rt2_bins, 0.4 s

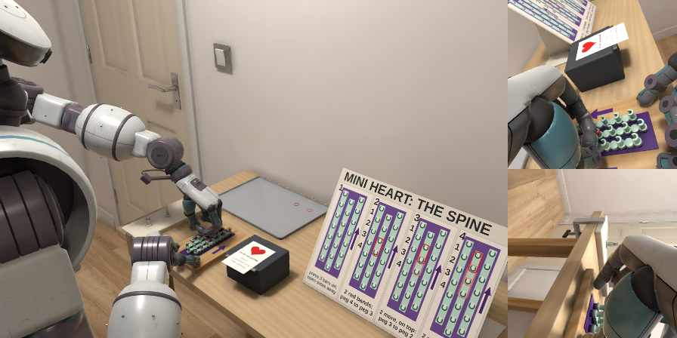R 463 191 29, 76 20 -62, -21 98 7, 43, tips 13 15 151, 21 103 153, 8 55 93. L 552 220 43, -3 -8 -100, -51 86 -5, 0, tips 24 -49 133, 28 -63 135, 9 -56 79. Camera 20 -893 832, 48 76 -44, 83 -55 -5

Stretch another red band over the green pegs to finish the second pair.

0 128 128 128 128 128 128 168 128 128 128 128 128 128 128 128 128 129 134 127 128 128 181 255 128 128 128 128 128 128 128 128 128
